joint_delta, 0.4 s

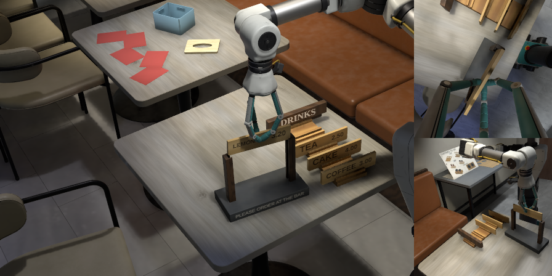R joints 119 14 -100 88 -68 83 92, 500 106 962, 0 7 -100, -94 35 3, 2, tips 0 -10 198, 5 5 197, -2 4 199. Torso joints 243. Camera -511 1035 2005, 64 -48 -60, -65 -75 -9

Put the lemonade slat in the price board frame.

R490475485477499514497534t500526489i472482484m527476482
